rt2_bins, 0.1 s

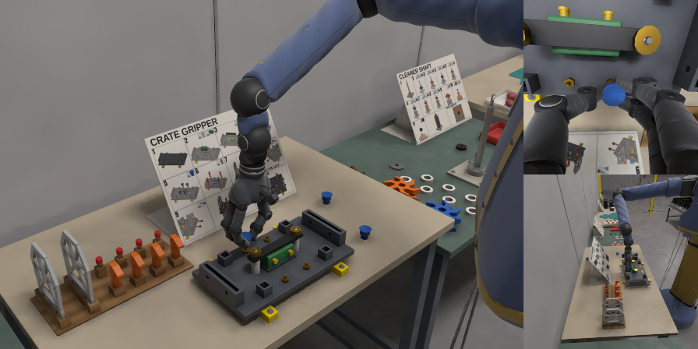R 662 -238 84, 5 6 -100, 50 86 8, 12, tips 0 -18 175, 15 16 177, -15 18 177. Base. Camera 273 826 919, 27 -82 -50, -95 -32 1

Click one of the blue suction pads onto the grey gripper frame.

0 128 128 126 127 128 128 254 128 128 128 128 128 128 128 128 128 128 128 128
